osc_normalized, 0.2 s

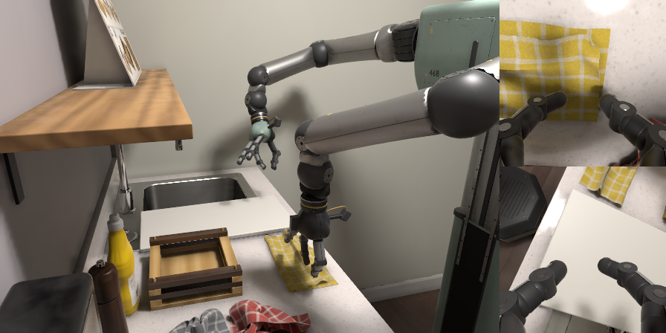R 504 -321 1073, -2 58 -82, 87 40 27, 29, tips 0 -24 145, 23 102 129, 0 22 147, -23 103 129. L 524 85 962, 0 1 -100, 1 100 1, 30, tips 0 25 145, 23 -102 130, 0 -23 147, -23 -103 129. Base. Camera 839 753 1465, -23 -91 -33, -97 25 -1

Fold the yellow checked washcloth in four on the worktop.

[0.000, 0.000, 0.000, 0.000, 0.000, 0.000, 0.54, 0.000, 0.000, 0.000, 0.000, 0.000, 0.000, 0.000, 0.000, 0.000, 0.000, 0.000, 0.000, -0.005, -0.004, -0.011, 0.000, 0.000, 0.000, 0.53, 0.000, 0.000, 0.000, 0.000, 0.000, 0.000, 0.000, 0.000, 0.000, 0.000, 0.000, 0.000, 0.000, 0.000, 0.000]
